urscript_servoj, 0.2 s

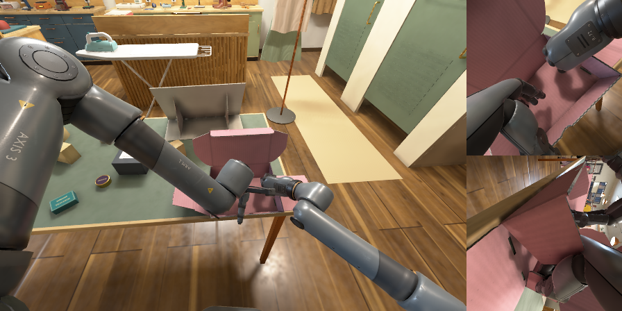R joints 8 45 -41 114 28 -27 -58, 568 -119 42, 82 -3 -56, -1 100 -6, 0, tips 14 33 124, 23 46 123, 6 46 121, -14 43 56. L joints 104 38 -122 123 55 -51 119, 441 -5 68, -27 0 -96, -96 3 27, 96, tips 17 13 122, 29 -106 123, 6 -107 125, -18 -107 121. Torso joints 670. Base. Head 3 46. Camera 130 6 627, 70 3 -72, 5 -100 0
servoj([0.1347, 0.7890, -0.7075, 1.9830, 0.4809, -0.4675, -1.0137]) # right
rq_move(255) # right
set_thumb([0.014, 0.033, 0.124]) # right
set_index([0.023, 0.046, 0.123]) # right
set_middle([0.006, 0.046, 0.121]) # right
set_ring([-0.014, 0.043, 0.056]) # right
servoj([1.8207, 0.6695, -2.1317, 2.1548, 0.9637, -0.8840, 2.0799]) # left
rq_move(0) # left
set_thumb([0.017, 0.013, 0.122]) # left
set_index([0.029, -0.106, 0.123]) # left
set_middle([0.006, -0.107, 0.125]) # left
set_ring([-0.018, -0.107, 0.121]) # left
set_torso([0.670])
set_base([0.000, 0.000, 0.0000])
set_head([0.0496, 0.7981])

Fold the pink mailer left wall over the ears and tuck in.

servoj([0.1060, 0.7759, -0.7079, 1.9579, 0.4535, -0.4036, -1.0405]) # right
set_thumb([0.020, 0.064, 0.112]) # right
set_index([0.022, 0.037, 0.119]) # right
set_middle([0.006, 0.040, 0.118]) # right
set_ring([-0.013, 0.043, 0.056]) # right
servoj([1.7622, 0.6221, -2.1563, 2.0754, 0.9453, -0.8413, 2.0724]) # left
set_index([0.029, -0.106, 0.124]) # left
set_middle([0.006, -0.106, 0.125]) # left
set_torso([0.669])
